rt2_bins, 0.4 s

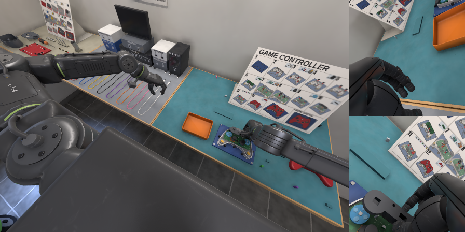R 447 -141 78, 3 0 -100, 100 -1 3, 8, tips 13 25 104, 13 53 105, 5 38 55, -8 35 49, -18 34 45. L 430 304 122, 0 0 -100, -64 77 0, 25, tips 12 -20 105, 20 -58 105, 5 -58 105, -8 -34 55, -18 -33 50. Base. Head 29 59. Camera 113 34 566, 45 25 -86, 48 -88 0

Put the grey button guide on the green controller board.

0 127 128 127 128 128 128 255 128 128 128 128 128 128 128 128 128 128 128 128 128 128 128 128 128 128 128 128 128 175 128 128 128 128 128 128 128 128 128 128 128 128 128 128 128 128 128 128 128 128
